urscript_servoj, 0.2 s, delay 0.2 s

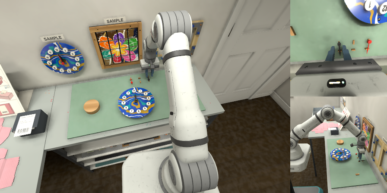R joints -3 49 86 0 45 -3, 674 32 71, 0 0 -100, -11 99 0, 25. Torso joints 525. Base. Head -7 53. Camera -2 141 748, 59 -7 -80, -12 -99 0
servoj([-0.0520, 0.8528, 1.5021, 0.0043, 0.7899, -0.0590])
rq_move(198)
set_torso([0.525])
set_base([0.000, 0.000, 0.0000])
set_head([-0.1185, 0.9298])

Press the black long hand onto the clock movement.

servoj([-0.0534, 0.8651, 1.5051, 0.0022, 0.7690, -0.0563])
set_base([0.000, 0.000, -0.0001])
set_head([-0.1174, 0.9293])
